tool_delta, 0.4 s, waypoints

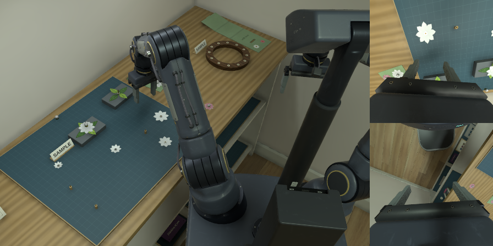R 426 820 936, 0 100 0, -100 0 8, 110. L -83 991 1061, -1 100 1, -77 0 -63, 63. Base. Camera 1930, 5 73 68, 100 -6 0

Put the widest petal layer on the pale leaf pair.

R500500500500500500500 L556481514500501515500 B500500500
